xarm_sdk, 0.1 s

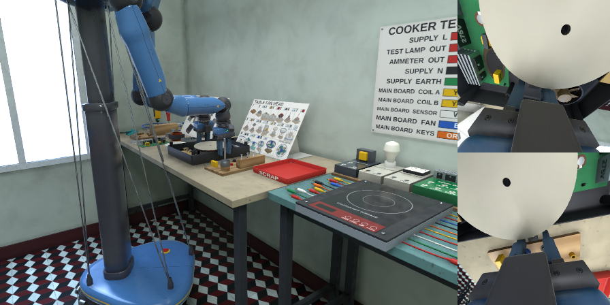R 411 64 52, 1 6 -100, 85 53 4, 36. L 305 235 59, -7 19 -98, -85 -52 -4, 36. Base. Camera 372 -1406 412, 4 97 -24, 100 -5 -2
right.set_servo_cartesian([410.8, 64.1, 52.0, 177.9, -2.4, 121.9])
right.set_gripper_position(324)
left.set_servo_cartesian([304.9, 234.7, 59.0, -177.7, 11.7, -57.8])
left.set_gripper_position(324)
base.move(0.0, 0.0, 0.0)

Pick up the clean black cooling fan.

right.set_servo_cartesian([410.1, 63.6, 59.3, 177.9, -2.3, 121.9])
left.set_servo_cartesian([304.2, 234.2, 66.7, -177.8, 11.6, -58.0])
